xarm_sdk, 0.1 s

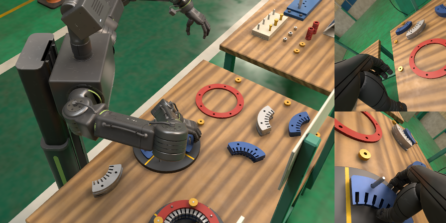R 416 -50 39, 0 1 -100, 98 17 0, 39, tips 12 13 105, 17 64 105, 3 64 105, -10 63 102, -23 60 92. L 453 359 237, 1 0 -100, -95 30 0, 58, tips 12 -4 105, 18 -75 105, 3 -75 105, -11 -75 102, -23 -76 91. Base. Camera 367 -995 1172, -2 69 -72, 100 2 -1
right.set_servo_cartesian([416.1, -50.1, 38.7, 179.9, -0.4, 99.9])
right.set_gripper_position(410)
right.move_thumb(12.5, 13.0, 104.7)
right.move_index(17.4, 64.5, 105.3)
right.move_middle(2.9, 64.5, 105.3)
right.move_ring(-10.5, 62.8, 102.1)
right.move_little(-23.1, 59.7, 91.9)
left.set_servo_cartesian([453.5, 358.8, 237.3, -179.7, 0.1, -107.3])
left.set_gripper_position(616)
left.move_thumb(12.5, -3.8, 104.6)
left.move_index(18.0, -74.8, 105.4)
left.move_middle(3.1, -74.9, 104.8)
left.move_ring(-10.7, -75.0, 101.6)
left.move_little(-23.4, -76.1, 91.4)
base.move(0.0, 0.0, 0.0)

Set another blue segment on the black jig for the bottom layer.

right.set_servo_cartesian([416.2, -50.2, 33.2, 180.0, -0.4, 100.0])
right.set_gripper_position(253)
right.move_thumb(12.6, 40.6, 97.5)
right.move_index(16.8, 49.2, 102.2)
right.move_middle(3.4, 55.2, 103.1)
right.move_ring(-10.5, 59.0, 101.5)
right.move_little(-23.0, 59.5, 91.9)
left.set_servo_cartesian([453.6, 358.8, 237.7, -179.7, 0.1, -107.3])
left.move_thumb(12.5, -3.9, 104.6)
left.move_index(17.9, -75.4, 105.3)
left.move_middle(3.2, -75.1, 104.8)
left.move_ring(-10.7, -75.7, 101.6)
left.move_little(-23.5, -77.0, 91.0)
